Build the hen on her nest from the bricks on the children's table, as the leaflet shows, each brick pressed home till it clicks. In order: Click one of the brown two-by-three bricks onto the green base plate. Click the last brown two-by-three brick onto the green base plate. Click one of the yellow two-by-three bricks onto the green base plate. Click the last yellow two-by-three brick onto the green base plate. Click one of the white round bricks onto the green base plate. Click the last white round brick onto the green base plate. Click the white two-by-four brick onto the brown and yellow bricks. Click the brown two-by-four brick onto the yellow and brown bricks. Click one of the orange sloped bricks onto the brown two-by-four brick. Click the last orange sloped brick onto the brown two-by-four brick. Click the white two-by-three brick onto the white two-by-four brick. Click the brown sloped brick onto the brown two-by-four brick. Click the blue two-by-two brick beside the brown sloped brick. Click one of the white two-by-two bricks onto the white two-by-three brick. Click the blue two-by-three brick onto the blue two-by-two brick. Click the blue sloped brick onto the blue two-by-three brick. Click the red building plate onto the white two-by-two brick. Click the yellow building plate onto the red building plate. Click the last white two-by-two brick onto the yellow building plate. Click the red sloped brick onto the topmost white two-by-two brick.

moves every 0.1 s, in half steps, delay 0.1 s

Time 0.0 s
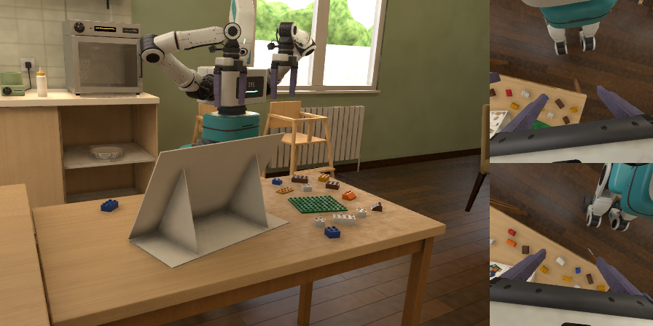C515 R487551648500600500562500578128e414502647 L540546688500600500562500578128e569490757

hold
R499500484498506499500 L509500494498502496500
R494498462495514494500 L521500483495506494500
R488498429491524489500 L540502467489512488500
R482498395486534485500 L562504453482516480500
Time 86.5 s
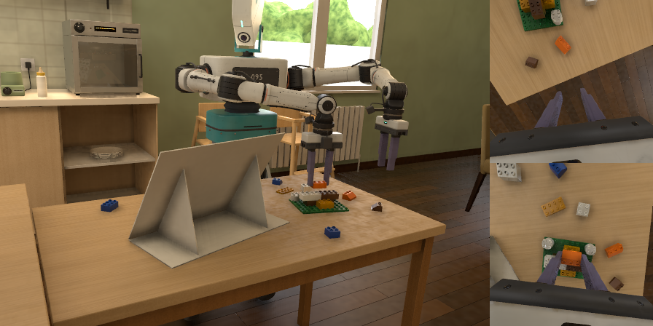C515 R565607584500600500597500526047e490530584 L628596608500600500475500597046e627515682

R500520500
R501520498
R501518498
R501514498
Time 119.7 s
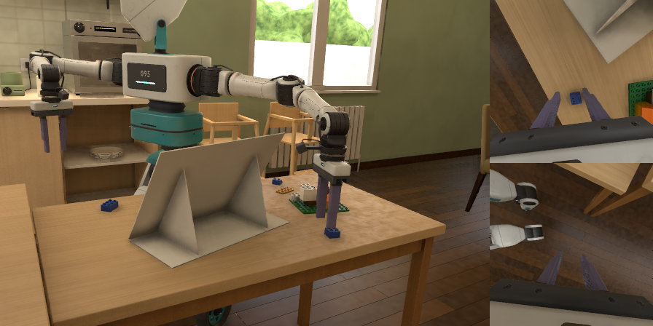C515 R334594605500600500429500429047e295520669 L561611514500600500473500596056e538530584

B509500510
R499498504 L497496501
R499498504
hold
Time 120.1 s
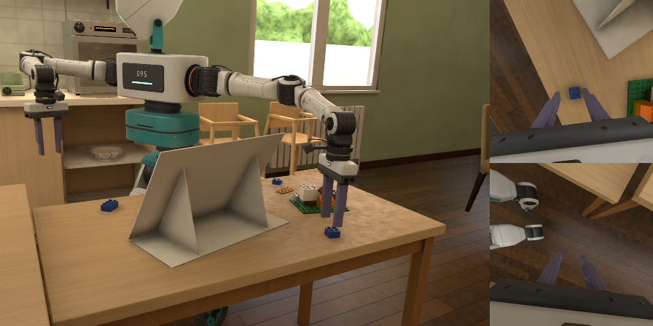C515 R334593602500600500431500428047e294520665 L562610514500600500471500596056e538530584

L500502500
hold
hold
L507510507
L513524514
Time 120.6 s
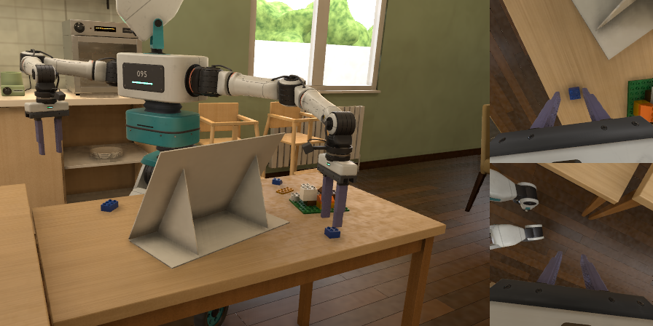C515 R334593602500600500431500428047e294520665 L562611514500600500471500596056e538530584

L513536514
L509540508
L505532503
L502520501500498500460
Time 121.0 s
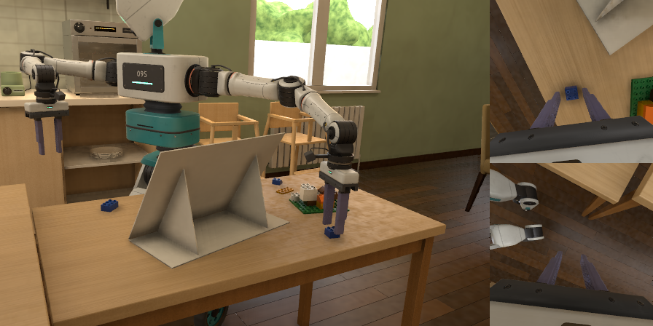C515 R334593602500600500431500428047e294520665 L565619517500600500471500596056e537530583

L500508500500498500460
L500502500500500500460
hold
hold
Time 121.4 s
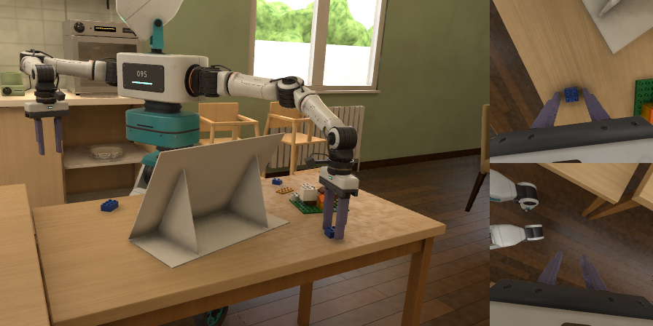C515 R334593602500600500431500428047e294520665 L565620517500600500470500596050e537530583

L500500500500500500461
hold
hold
L498496499
L493482495500502500500
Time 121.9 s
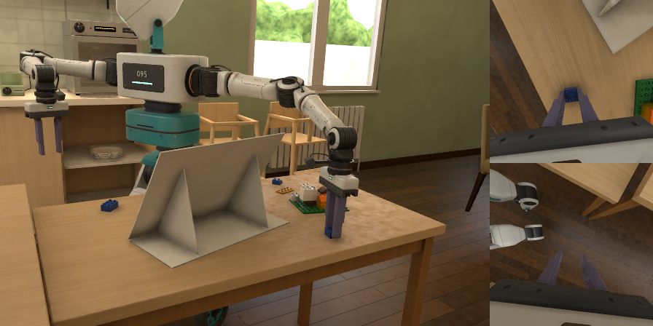C515 R334593602500600500431500428047e294520665 L565620517500600500470500596030e537530583

L486464488500506500500
L463454465500518500500
L439450444501528498500
L421452438501536498500
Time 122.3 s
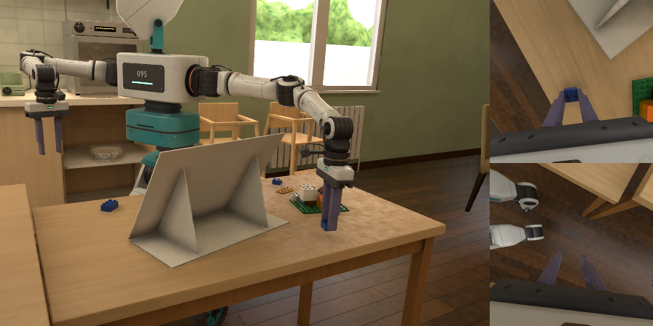C515 R334593602500600500431500428047e294520665 L557611509500600500483500599030e535529580

L411456449500538500500
L404458470500538500500
L401462492500536500500
L413468506499530502500
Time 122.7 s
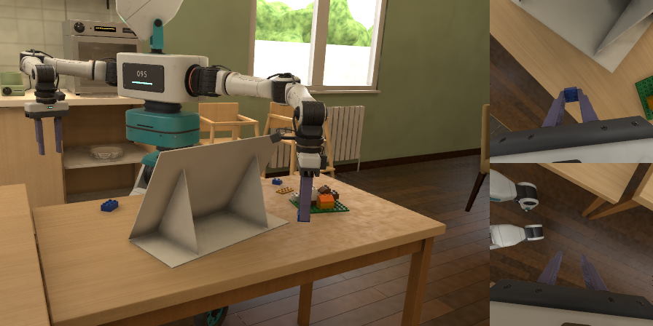C515 R334593602500600500431500428047e294520665 L536601502501600500512500599030e533528577

L432476511501524503500
L452490510502516501500
L469498506502510501500
L485502504
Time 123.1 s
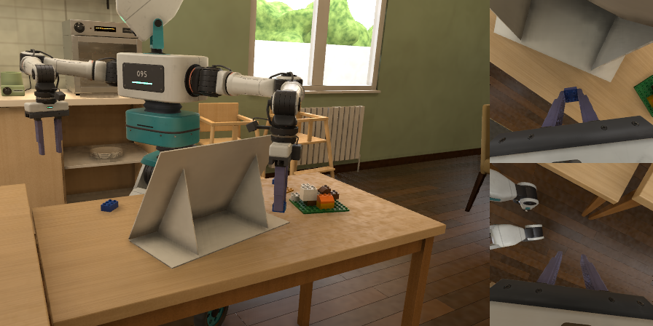C515 R334593602500600500431500428047e294520665 L524598504501600500526500597030e534528579

hold
hold
hold
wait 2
L503500499
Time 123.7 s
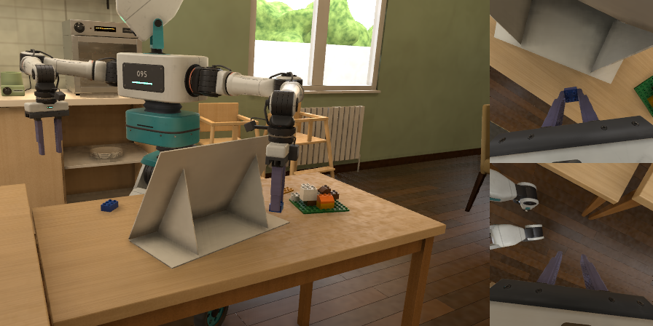C515 R334593602500600500431500428047e294520665 L524598504500600500526500597030e534528579

hold
hold
hold
B504500495
B515500481
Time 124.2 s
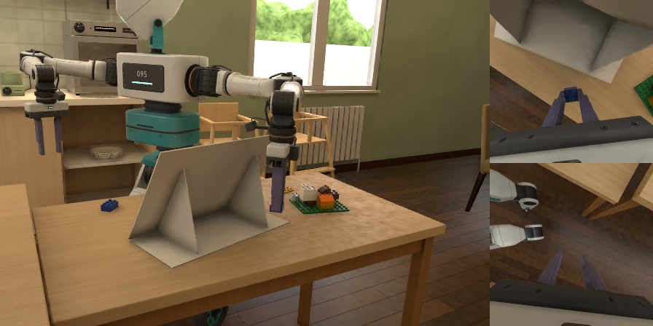C515 R334593602500600500430500428047e294520666 L524598504500600500526500596030e533528578

L497500498 B528499465
L493500495501502498500 B535499457
R497502501 B531499462
L502500501 B518499478
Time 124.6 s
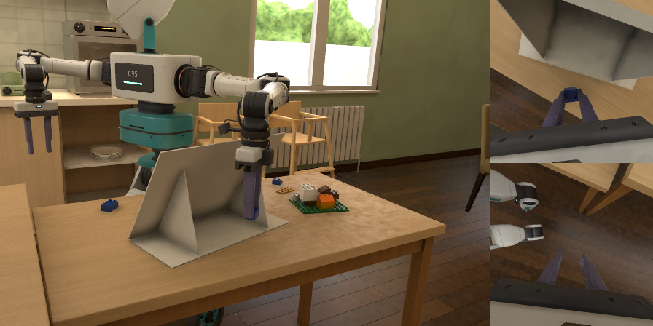C515 R321594602500600500423500436047e287520670 L498598484500600500537500593030e515528554

L505500503 B505500497
R504498501 L507500505 B499500511
B500500522
B503500531
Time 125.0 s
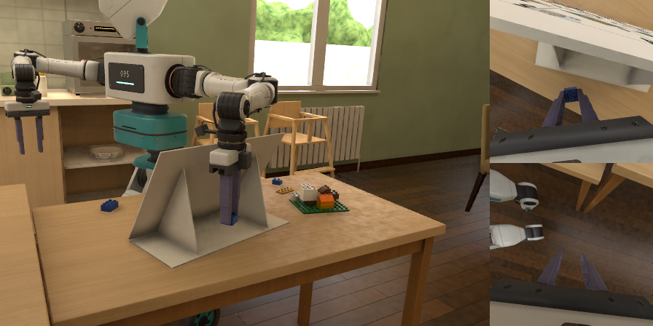C515 R319593600500600500423500436047e286520666 L497598482500600500537500593030e516528556

R499500497 L500500500 B506500540
L504500501 B507500549
B508500556
L502500501500498500500 B508501563
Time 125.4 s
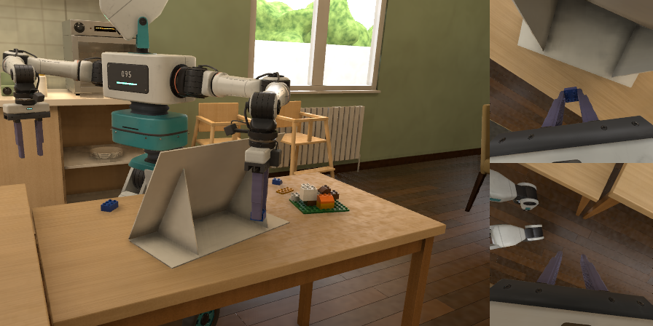C515 R326593585500600500432500426047e284520644 L519598493500600500524500597030e528528569

B509501568
B509501572
B510500575
B510500577
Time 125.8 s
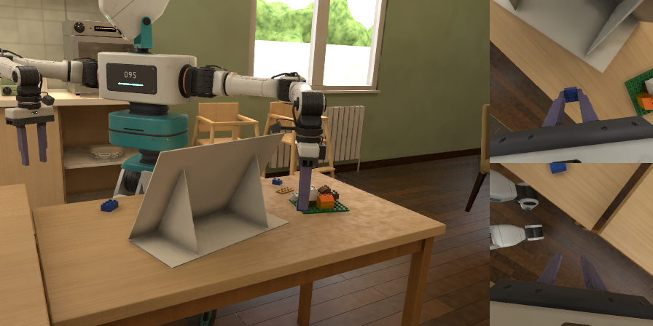C515 R341593563500600500450500413047e288520611 L549598515500600500502500600030e542528593

L502500501 B510501578
B510501576
B509501573
R500500500 B509501569
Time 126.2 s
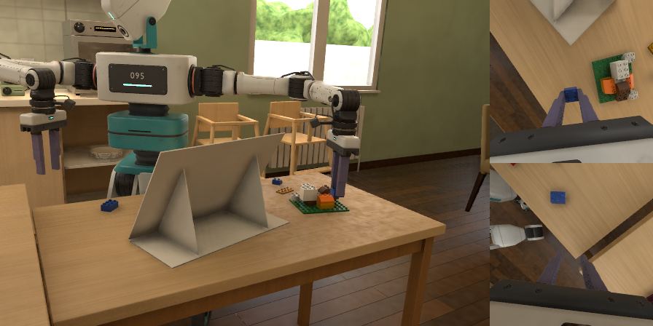C515 R363593544500600500472500404047e299520577 L576598546500600500478500598030e551528620

B508500564
L498500499 B507500558
B506500550
B506500542
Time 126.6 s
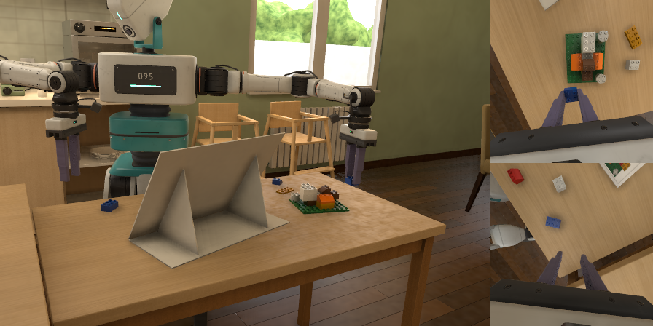C515 R383593533500600500491500400047e314520554 L592598576500600500460500592030e553528642

L499500497 B505500533
B503500523
R497500501 B501500513
L499500497 B498500501
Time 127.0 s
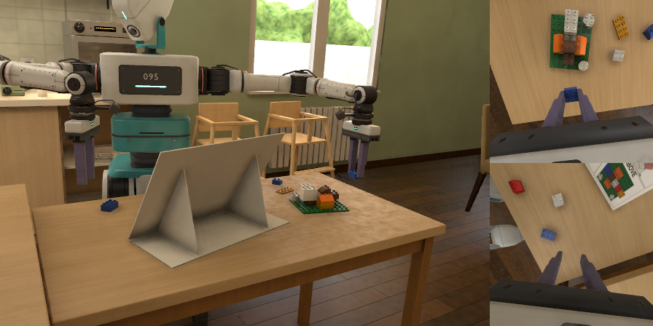C515 R393593528500600500500500400047e321520545 L597598590500600500451500587030e553528651

L499500497 B488501485
B472501467
R498498503 L499496502500502500500 B459502453
R495498504 L497496501498502499500 B452502444
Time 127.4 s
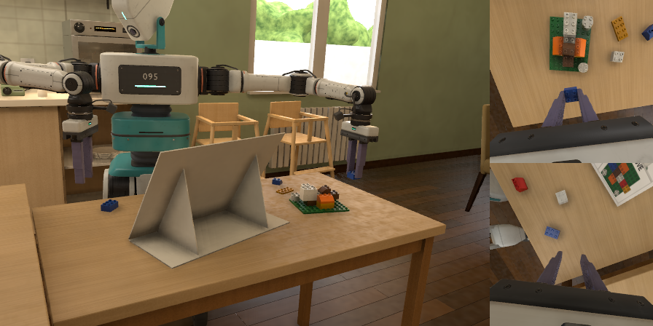C515 R384594538500600500494500400047e311520565 L592598586500600501458499591030e551528649

B451502443
B457502450
B468501463
B484501480
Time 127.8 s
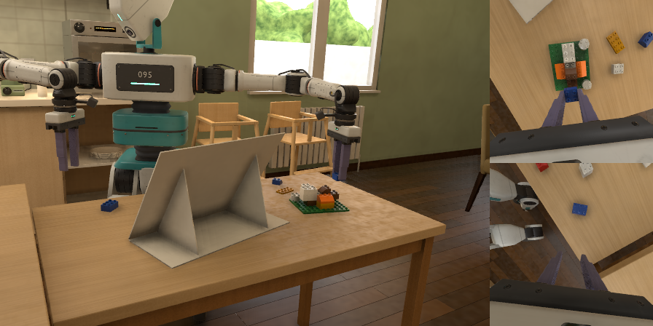C515 R365593565500600500477500403047e297520601 L578598578500600500474500596030e548528647

R502502497 L501502498
R503502495 L503502499
hold
hold
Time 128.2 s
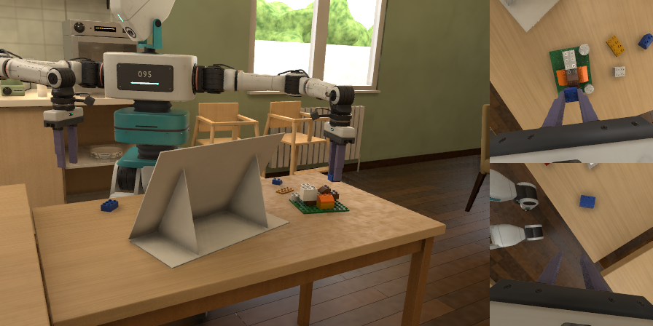C515 R363594567500600500475500403047e297520602 L577598577500600500476500597030e548528646

hold
hold
L501508506
L502516511500498500500
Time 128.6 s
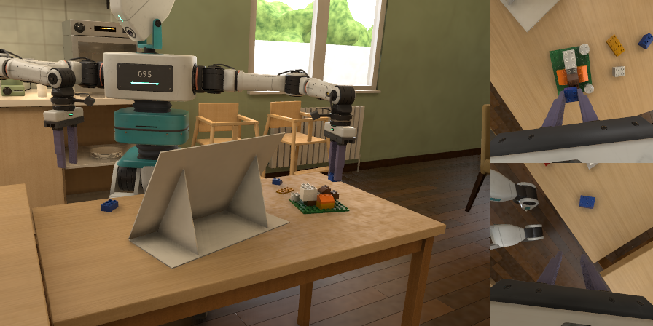C515 R363593567500600500475500403047e297520602 L577598577500600500476500597030e548528647

L501518513
L500514510500498500500
hold
hold
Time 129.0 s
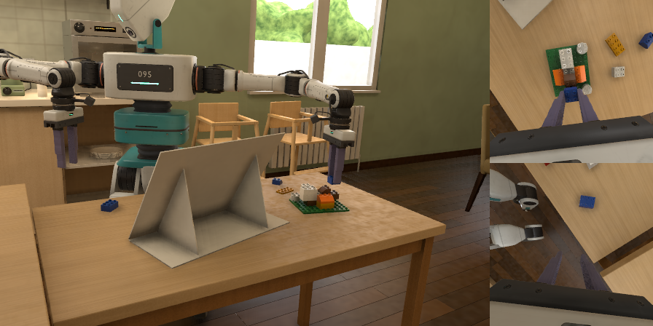C515 R363593568500600500475500403047e297520603 L577602579500600500474500597030e549529649

L500500500
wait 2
L503504499
L504510501
L503516499
L500520500
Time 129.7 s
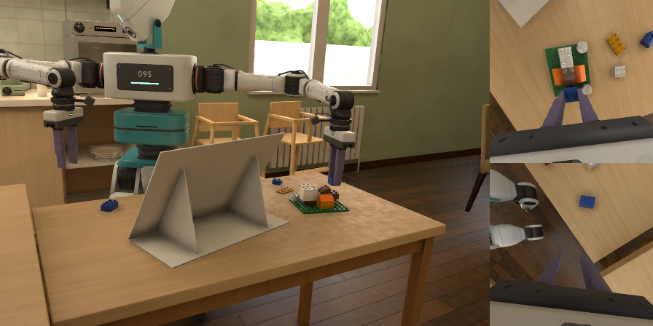C515 R363593568500600500475500403047e297520603 L577603579500600500474500597030e549529648

L497520501
L497516501
L498514499
L500512500
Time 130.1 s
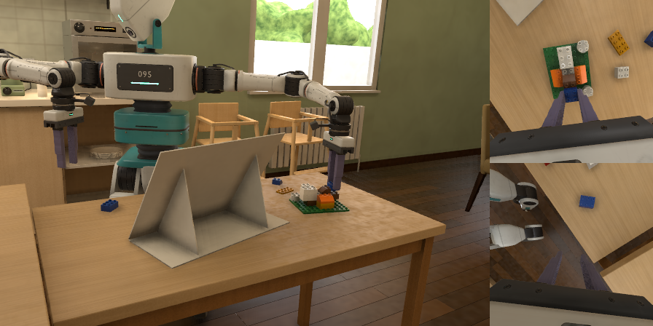C515 R363593568500600500475500403047e297520603 L577607579500600500474500597030e549529648

L500516500
L500520500
L500524500
L500524500
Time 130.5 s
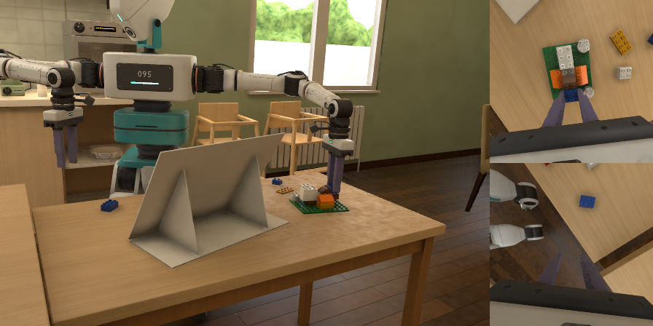C515 R363593568500600500475500403047e297520602 L577609579500600500474501597031e548529647

hold
hold
hold
L500512500
L502502501500500500516
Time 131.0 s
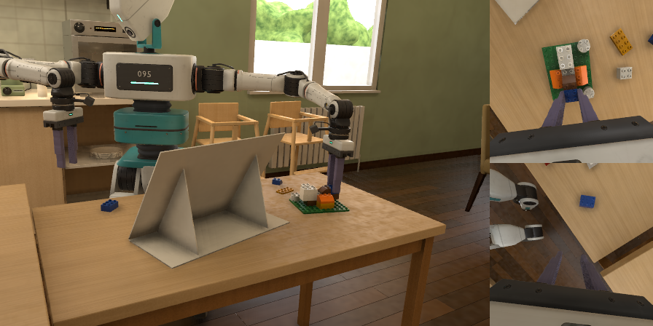C515 R363594568500600500475500403047e297520602 L577609579500600500474500597030e548529647

L500500500
L500500500
hold
hold
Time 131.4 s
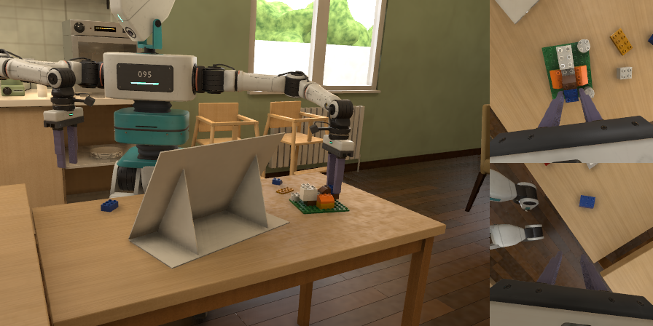C515 R363593568500600500475500403047e297520603 L577609579500600500474500597046e548529648

hold
L500496500
L500476500
L500448500500500500510
L500414500
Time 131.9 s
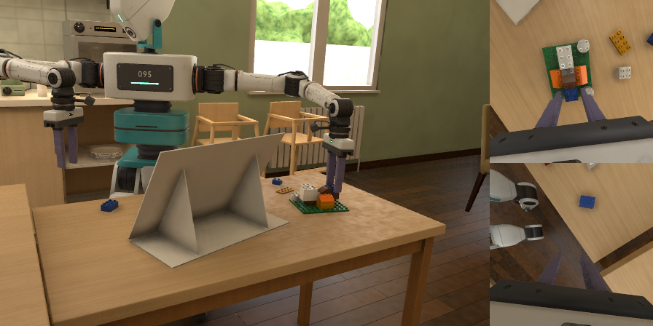C515 R363593568500600500475500403047e297520603 L577605579500600500474500597046e549529649

L496392499
L477392499
L452406496502498501500
L417442494
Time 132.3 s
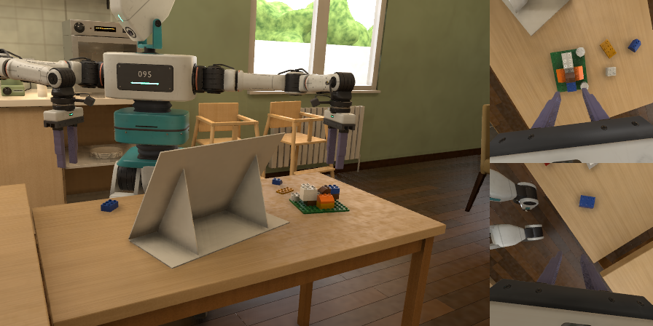C515 R363593568500600500475500403047e297520602 L573583579500600499474501596056e549527649

L389478492503496499500
L379500492
L375508491501496503500
L373510490501496503500
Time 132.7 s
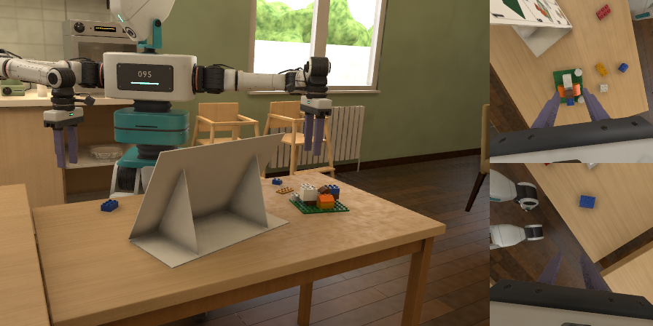C515 R363593568500600500475500403047e297520602 L550578577501600500471500596056e549527650

L373510490501496503500
L373510490501496503500
Re502500501 L373512490501496503500e493488454
L374512486501496503500e486482439
